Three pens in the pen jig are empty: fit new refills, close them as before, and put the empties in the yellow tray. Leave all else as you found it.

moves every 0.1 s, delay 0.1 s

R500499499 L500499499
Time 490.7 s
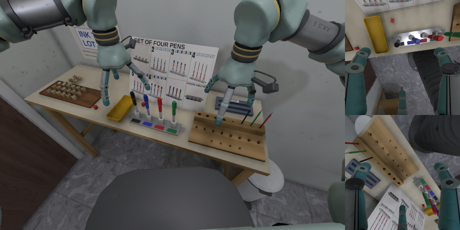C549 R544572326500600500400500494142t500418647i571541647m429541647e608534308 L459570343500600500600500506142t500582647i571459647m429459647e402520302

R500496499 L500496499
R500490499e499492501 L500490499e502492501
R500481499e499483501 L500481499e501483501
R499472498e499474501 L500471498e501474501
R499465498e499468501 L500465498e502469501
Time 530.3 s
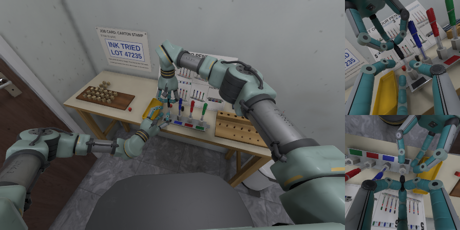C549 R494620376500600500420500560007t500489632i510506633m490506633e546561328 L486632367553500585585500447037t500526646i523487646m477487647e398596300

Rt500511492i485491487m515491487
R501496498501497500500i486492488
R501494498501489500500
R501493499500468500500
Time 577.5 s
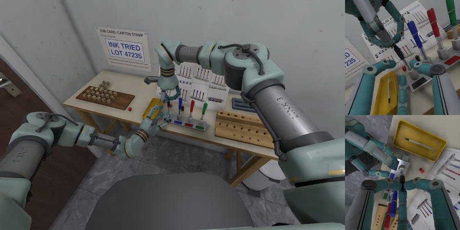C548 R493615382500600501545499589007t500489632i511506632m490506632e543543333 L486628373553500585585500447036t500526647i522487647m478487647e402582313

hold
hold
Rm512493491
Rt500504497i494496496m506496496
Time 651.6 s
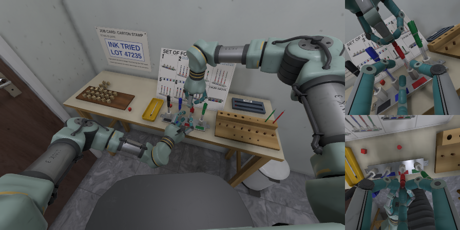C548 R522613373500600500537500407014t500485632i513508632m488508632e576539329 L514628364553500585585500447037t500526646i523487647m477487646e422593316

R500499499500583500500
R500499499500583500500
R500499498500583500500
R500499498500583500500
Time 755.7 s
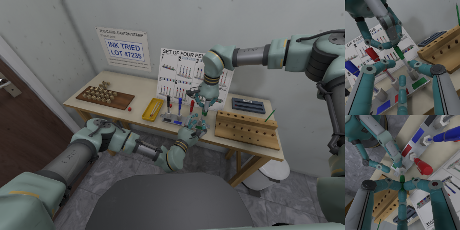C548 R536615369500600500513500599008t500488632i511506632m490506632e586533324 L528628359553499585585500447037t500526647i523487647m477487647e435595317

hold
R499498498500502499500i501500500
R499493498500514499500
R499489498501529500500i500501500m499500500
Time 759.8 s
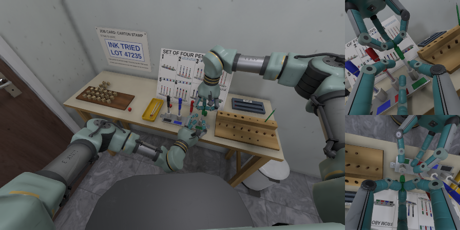C548 R536616361500600500420500560007t500489631i510506632m490506632e591546318 L529628352553499585585500447037t500526647i523487647m477487647e436596310

R499494498500489500500t500510493
R499494499500470500500
R499495499500449500500i485493488
R499497499500433500500
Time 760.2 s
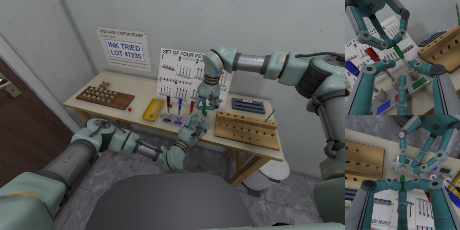C549 R536615361500600500411500546007t500489631i510505632m490506632e591545317 L529628352553499585585500447037t500526647i523487647m477487647e436596310

R499497499500426500500
R499497499500423500500
R499498499501422500500
R499498498500421500500
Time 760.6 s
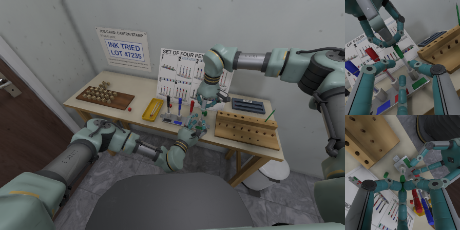C549 R536615361500600500405500469007t500489631i510506632m490506632e590542317 L529628352553499585585500447037t500526647i523487647m477487647e436596310

R499498498500421500500
R499498498500421499500
R499498499500422500500
R499498499500422500500
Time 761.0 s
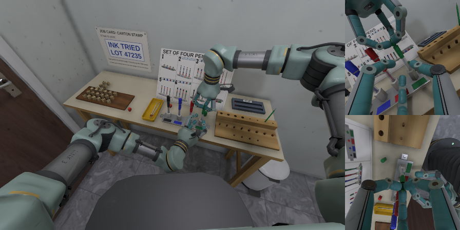C548 R536615361500600500460500408007t500489631i510506632m490506632e589539317 L529628352553499585585500447037t500526647i523487647m477487647e436596310

R499498499500422500500
R499498498500421500500
R499498498501421500500
R499498499500421500500
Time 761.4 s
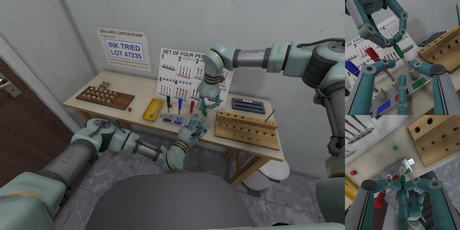C549 R536615361500600500542500409007t500489631i510506632m490506632e588537317 L529628352553499585585500447037t500526647i523487647m477487647e436596310

R499499499500421500500
R499499499500421500500
R499499499500422500500
R499499498500422500500
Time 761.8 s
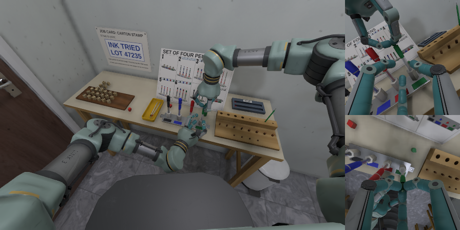C548 R536615361500600500596500472007t500489631i510506632m490506632e588535317 L529628352553499585585500447037t500526647i523487647m477487647e436596310

R500498499500422500500
R499498499500421500500
R499498499500424500500
R499499499500441500500
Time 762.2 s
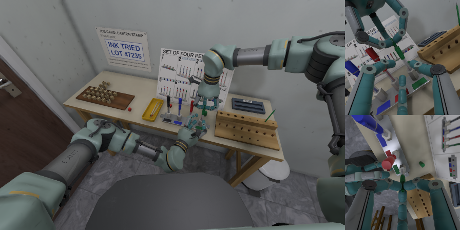C549 R536615361500600500585500553007t500489631i510506632m490506632e587533317 L529628352553499585585500447037t500526647i523487647m477487647e436596310

R499497499500461500500
R499490498500480500500
R499483498
R499477498
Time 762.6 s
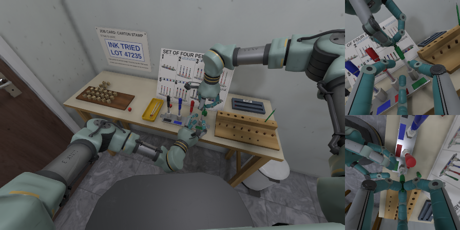C548 R536613361500600500554500584007t500489631i510506632m490506632e587532317 L529628352553499585585500447037t500526647i523487647m477487647e436596310

R500477499
R500482499t500509494i484494488m514491487
hold
hold
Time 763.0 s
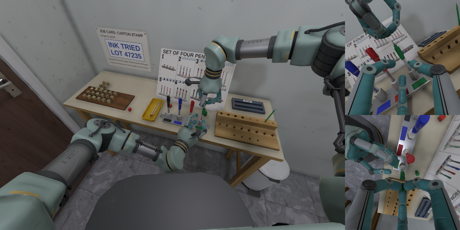C548 R536607361500600500553500585007t500489631i510506632m490506632e587528316 L529628352553499585585500447037t500526647i523487647m477487647e436596310

hold
hold
R508498492500513500500
R518499484500528500500
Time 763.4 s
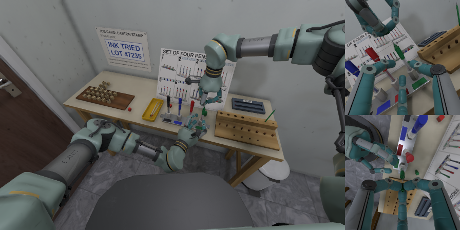C549 R537607361500600500555500583007t500489631i510506632m490506632e587528316 L529628352553499585585500447037t500526647i523487647m477487647e436596310

R531505476500544500500
R538514472501555500500e537507482
R540523470500561500500
R539531471500563500500
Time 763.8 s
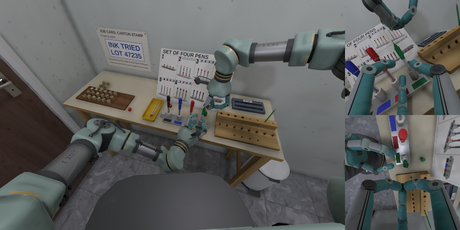C548 R547610354500600501589500545007t500489631i510506632m490506632e599530310 L529628352553499585585500447037t500526647i523487647m477487647e436596310

R533539474500564500500
R526546479500563500500
R517555486500556499500
R510560491500545500500
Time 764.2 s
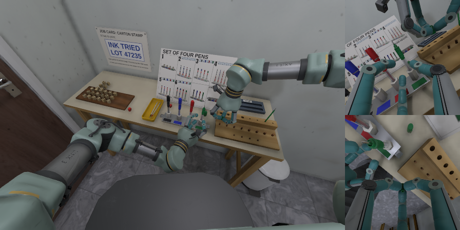C548 R556624354500600500598500479007t500489631i510506632m490506632e607539313 L528628359553499585585500447037t500526647i523487647m477487647e435595317

R504558495500530500500
R501550497
R500538498
R499526498
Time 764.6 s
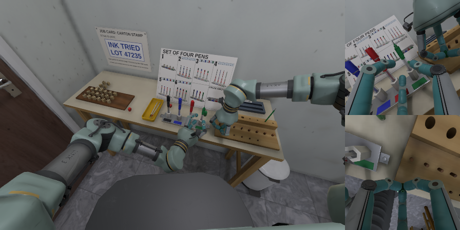C548 R557641353500600500589500455007t500489631i510506632m490506632e607550314 L528628359553499585585500447037t500526647i523487647m477487647e435595317

R500514498
R499506499
hold
hold
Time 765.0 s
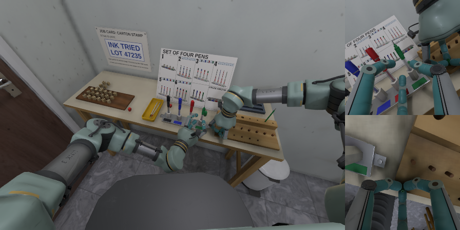C548 R557645353500600500589500454007t500489631i510506632m490506632e606553315 L528628359553499585585500447037t500526647i523487647m477487647e435595317

hold
Rt500505498i491497495m508495494
Rt500501500i499500500m501500500
Rt500498500i501501500m499501500
Rt500497500i503501500m497501500
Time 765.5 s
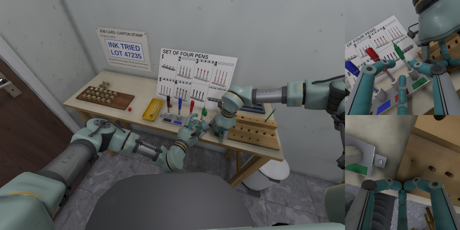C548 R557645353500600500589500455007t500489632i510506632m490506632e606553315 L528628359553499585585500447037t500526647i523487647m477487647e435595317

Rt500497500i503501500
Rt500498500i502501500m498501500
Rt500498500
hold
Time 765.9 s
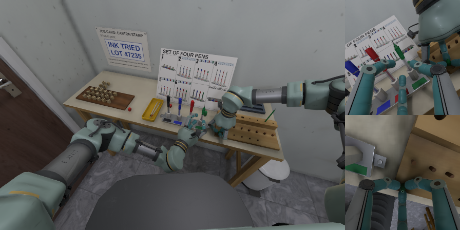C548 R557645353500600500589500455014t500485632i513507632m487508632e606553315 L528628359553499585585500447037t500526647i523487647m477487647e435595317

R499489499
R499472499
R499453499500506500500t500501500i499500500m502499500
R498438500500515500500t500503499i496498498m504498498
R494434502500529500500t500501500i499500500m501499500
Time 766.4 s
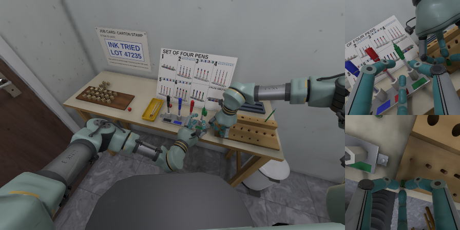C548 R557637353500600500588500452014t500485632i513507632m487507632e608546313 L528628359553499585585500447037t500526647i523487647m477487647e435595317

R487436507500543500500t500500501i500500501m499500501
R477444513500554500500t500499501e481473510
R468452520499559500500e472480517
R461460525500561500500e463486523
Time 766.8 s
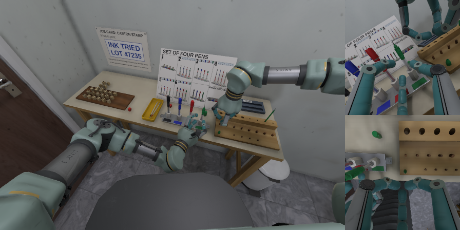C548 R553618356500600501558501419012t500486632i512507632m488507633e605538315 L528628359553499585585500447037t500526647i523487647m477487647e435596317

R456467529500562500500e456490526
R458479527500559500500e457498525
R463495523500551500500
R474509516500538500500
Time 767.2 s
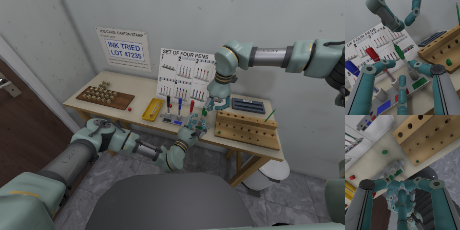C548 R541609365500600500497500400013t500486633i512507632m487507633e593536322 L528628359553499585585500447037t500526647i523487647m477487647e435595317

R485519509
R493519504
hold
Rt500505500i496497500m505498500
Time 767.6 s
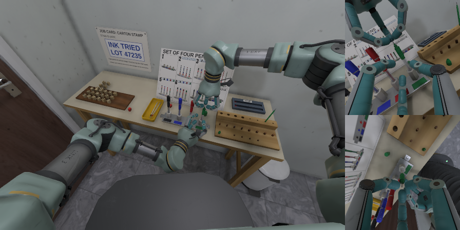C548 R536614368500600500471500404013t500486633i512507632m487507633e589540324 L528628359553499585585500447037t500526647i523487647m477487647e436596317

hold
R499499498t500505500i496497500m505498500
Rt500505500i495498500m505497500
R499499498500501500500t500505500i495498500m505497500
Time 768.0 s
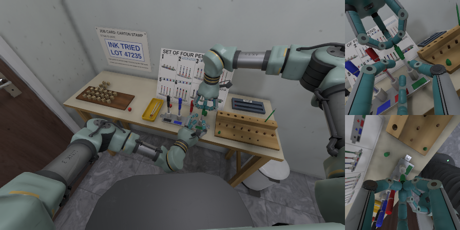C548 R536615368500600500471500404002t500491633i508504633m492505633e589540324 L528628359553499585585500447037t500526647i523487647m477487647e435596317

Rt500500499i499500499m501499499
Rt500501498i496498496m503498496
R500499499t500503496i494496493m506496493
Rt500504497i493496494m507496494
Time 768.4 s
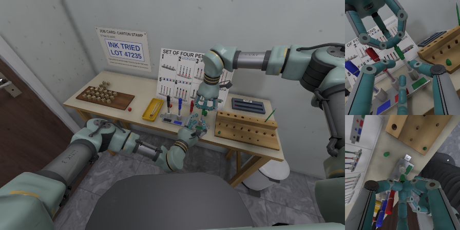C548 R536615368500600500470500404000t500493632i507503633m493504633e589540324 L528628359553499585585500447037t500526647i523487647m477487647e435596317

Rt500504498
hold
hold
R499490499 Lt500495500i496502500m504502500
R499480499 L499496499
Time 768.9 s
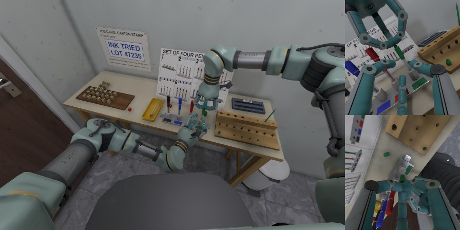C548 R536615368500600500470500405000t500493631i507503632m493503632e589540324 L528628359553499585585500447035t500525647i522488647m478487647e435596317

R499464499 L499483498t500495500i496502500m504503500
R499451498 L499466498t500497499i496502499m504503499
R498440498 L499446497t500499500i498501500m502501500
R498435498 L501433499e492462516
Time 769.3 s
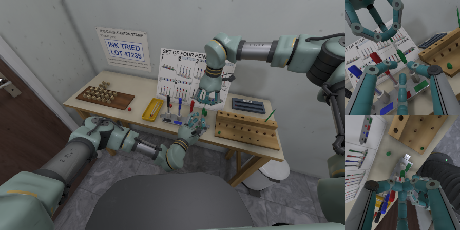C548 R536602368500600500470500405000t500493632i507503632m493503632e589533323 L528620359553499585585500447025t500520646i518490646m482490646e434592319

R498439498 L506434507
R499447498 L512443517
R499464498 L516461524
L516477524t500496500i496502500m504502500
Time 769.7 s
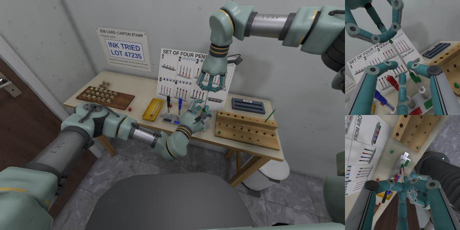C548 R536585361500600500470500404000t500493631i507503632m493503632e589523314 L532602356553499585585500447025t500521647i518490647m482490647e435580317

Ri492498495m508497495 L511489517t500495500
R499496499 Lt500495500i496502500m504503500
Lt500495500i496503500m505503500
Lt500495500i496503500
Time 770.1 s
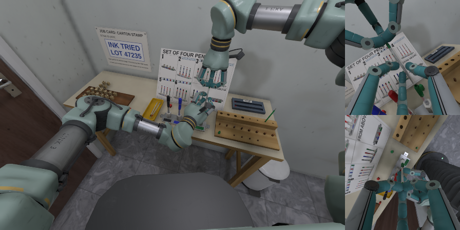C548 R535583368500600500470500405000t500493632i507504632m494504632e587522320 L534600368553499585585500447014t500515647i513492647m487493647e437577325

Lt500495500i495503500m505503500
Lt500499500i495503500m505503500
Lt500500499i500500499m506503499
Lm506504499
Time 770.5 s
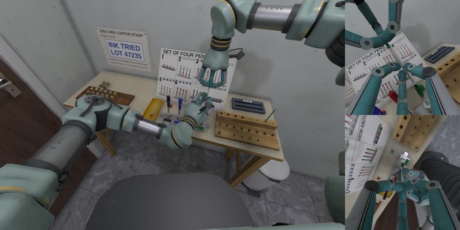C548 R536583368500600500470500405000t500494632i506504632m494504632e587522320 L534600368553499585585500447007t500513647i510494647m492494648e437577325

Lt500495498i496503498m503503498
Lt500491497i491506496m505505496
Lt500488495i487507494m508507493
Li490507494m509507493
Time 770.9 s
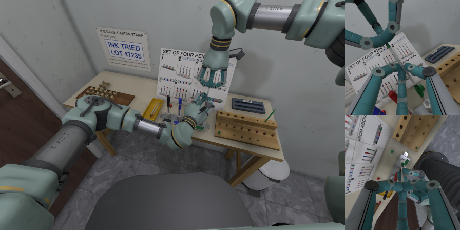C548 R536583368500600500470500405000t500493632i506504632m494504632e587522320 L534600368553499585585500447003t500512647i507495646m494495646e437577325

Lm509508494
Lt500490495i492507495m508508494
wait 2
Rt500502499i496498497m504498497
Rt500501500i499500500m501500500
Rt500498500i501501500m499501500 Li493508495m507509494
Rt500497500i503502500m497501500
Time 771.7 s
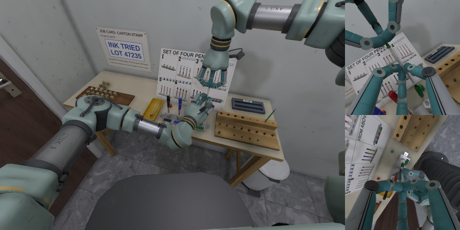C548 R536583368500600500470500404000t500493632i507504633m493504633e587522320 L534600368553499585585500447003t500512647i506495646m494495646e437577325

Rt500496500i504502500m496502500
Rt500494500i505503500m495503500
hold
hold
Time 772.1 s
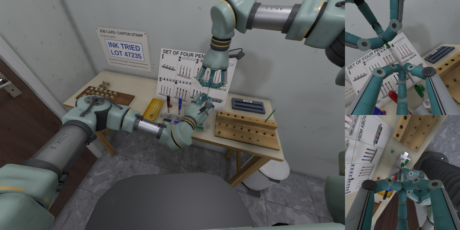C548 R536583368500600500470500405010t500488632i511507632m489507633e587522320 L534600368553499585585500447003t500512647i507495646m494496646e437577325

Rt500498501 Li493508495m506508495
Rm499500500
R499495499
R499487499
R510482498500503500500 L493498493493499496500
